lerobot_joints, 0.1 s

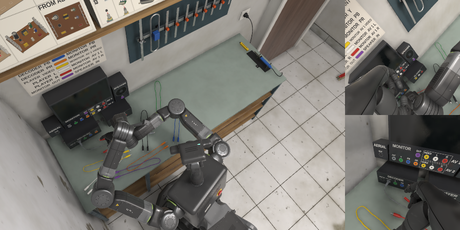R joints 114 7 -96 88 -124 67 -63, 605 129 147, 13 48 -87, 96 -27 0, 72, tips 15 -12 123, 15 106 123, 6 43 74, -10 41 66, -22 39 60. L joints 130 22 -59 84 89 -102 36, 501 43 427, 0 0 -100, -87 50 0, 8, tips 18 -30 106, 18 -63 107, 6 -44 74, -10 -40 66, -22 -39 60. Torso joints 135. Base. Camera 53 339 1604, 24 -38 -89, -77 -63 6
{"right_j1.pos": 113.5, "right_j2.pos": 7.2, "right_j3.pos": -95.9, "right_j4.pos": 88.3, "right_j5.pos": -124.1, "right_j6.pos": 67.2, "right_j7.pos": -63.1, "right_grip.pos": 75, "right_thumb_x.pos": 14.8, "right_thumb_y.pos": -12.0, "right_thumb_z.pos": 123.0, "right_index_x.pos": 15.3, "right_index_y.pos": 105.9, "right_index_z.pos": 123.5, "right_middle_x.pos": 6.1, "right_middle_y.pos": 43.3, "right_middle_z.pos": 74.2, "right_ring_x.pos": -9.9, "right_ring_y.pos": 40.5, "right_ring_z.pos": 66.4, "right_little_x.pos": -21.5, "right_little_y.pos": 39.4, "right_little_z.pos": 59.9, "left_j1.pos": 130.1, "left_j2.pos": 21.6, "left_j3.pos": -59.4, "left_j4.pos": 83.9, "left_j5.pos": 89.0, "left_j6.pos": -101.7, "left_j7.pos": 36.5, "left_grip.pos": 9, "left_thumb_x.pos": 17.5, "left_thumb_y.pos": -30.3, "left_thumb_z.pos": 106.2, "left_index_x.pos": 17.8, "left_index_y.pos": -63.4, "left_index_z.pos": 107.5, "left_middle_x.pos": 6.2, "left_middle_y.pos": -43.7, "left_middle_z.pos": 74.2, "left_ring_x.pos": -9.8, "left_ring_y.pos": -40.2, "left_ring_z.pos": 65.9, "left_little_x.pos": -21.6, "left_little_y.pos": -38.9, "left_little_z.pos": 59.9, "t1.pos": 134.9, "forward.pos": 0.0, "left.pos": 0.0, "turn_left.pos": 0.0}

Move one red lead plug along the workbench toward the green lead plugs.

{"right_j1.pos": 112.0, "right_j2.pos": 7.3, "right_j3.pos": -96.9, "right_j4.pos": 87.4, "right_j5.pos": -125.5, "right_j6.pos": 65.7, "right_j7.pos": -63.1, "right_grip.pos": 62, "right_thumb_x.pos": 14.8, "right_thumb_y.pos": -2.0, "right_thumb_z.pos": 124.0, "right_index_x.pos": 14.3, "right_index_y.pos": 93.9, "right_index_z.pos": 125.5, "right_middle_x.pos": 6.2, "right_middle_y.pos": 43.8, "right_middle_z.pos": 74.8, "right_ring_x.pos": -9.9, "right_ring_y.pos": 40.3, "right_ring_z.pos": 66.7, "right_little_x.pos": -21.3, "right_little_y.pos": 39.4, "right_little_z.pos": 60.0, "left_j1.pos": 130.1, "left_j2.pos": 21.6, "left_j3.pos": -59.4, "left_j4.pos": 83.9, "left_j5.pos": 89.0, "left_j6.pos": -101.7, "left_j7.pos": 36.4, "left_grip.pos": 9, "left_thumb_x.pos": 17.6, "left_thumb_y.pos": -30.3, "left_thumb_z.pos": 106.2, "left_index_x.pos": 17.7, "left_index_y.pos": -63.5, "left_index_z.pos": 107.5, "left_middle_x.pos": 6.6, "left_middle_y.pos": -43.8, "left_middle_z.pos": 74.2, "left_ring_x.pos": -9.8, "left_ring_y.pos": -40.2, "left_ring_z.pos": 66.6, "left_little_x.pos": -21.4, "left_little_y.pos": -39.0, "left_little_z.pos": 60.0, "t1.pos": 134.9, "forward.pos": 0.1, "left.pos": -0.1, "turn_left.pos": 0.0}
